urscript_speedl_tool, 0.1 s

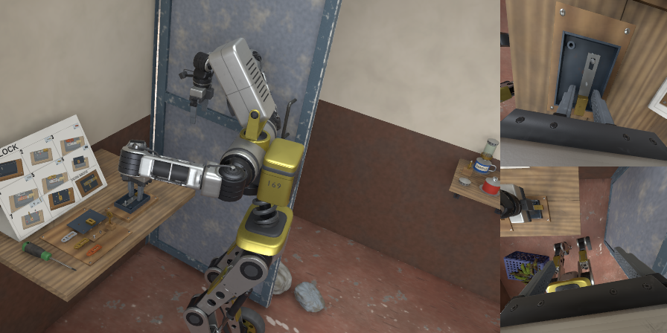R -74 853 1693, 0 100 0, 28 0 96, 110. L -276 1154 1541, 0 100 0, -88 0 47, 30. Base. Camera 2005, 8 53 85, 99 -14 0

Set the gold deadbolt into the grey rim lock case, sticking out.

speedl(in_tool([0.000, 0.000, 0.000, 0.00, 0.00, 0.00]), a=5) # right
rq_move(0) # right
speedl(in_tool([0.000, 0.000, -0.060, 0.00, 0.00, 0.00]), a=5) # left
rq_move(184) # left
set_base([0.000, 0.000, 0.00])
